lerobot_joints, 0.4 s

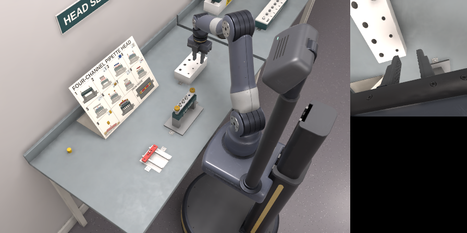R joints 36 36 81 0 64 -125, 446 -277 166, -1 1 -100, -100 1 1, 32. Torso joints 549. Base. Camera -111 793 1262, 33 -51 -79, -84 -55 1
{"j1.pos": 35.8, "j2.pos": 35.9, "j3.pos": 80.6, "j4.pos": 0.3, "j5.pos": 64.0, "j6.pos": -125.3, "grip.pos": 29, "t1.pos": 549.3, "forward.pos": 0.0, "left.pos": 0.0, "turn_left.pos": 0.0}

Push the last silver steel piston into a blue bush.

{"j1.pos": 41.1, "j2.pos": 47.9, "j3.pos": 64.5, "j4.pos": -0.3, "j5.pos": 67.8, "j6.pos": -130.4, "grip.pos": 29, "t1.pos": 549.3, "forward.pos": 0.0, "left.pos": 0.0, "turn_left.pos": 0.0}
